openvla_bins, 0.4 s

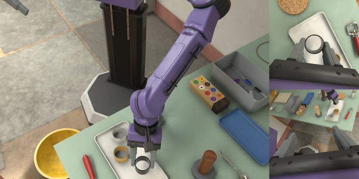R -297 -271 815, 76 61 24, -47 76 -45, 94. L 25 219 827, -4 88 48, -99 -10 9, 47. Camera 857, 0 -63 -78

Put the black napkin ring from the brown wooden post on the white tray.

128 128 128 128 128 128 255 128 140 143 128 128 128 106
